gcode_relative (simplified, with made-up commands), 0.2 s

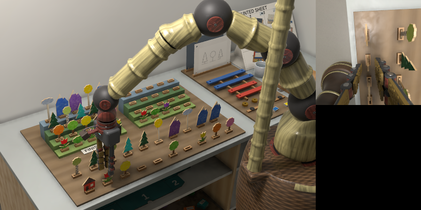R 195 627 88, -1 0 -100, 95 33 -1, 30. Base. Camera -1031 849 1155, 80 -26 -55, -28 -96 4

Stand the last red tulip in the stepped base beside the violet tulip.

G91 G1 X-0.4 Y0.1 Z-3.5
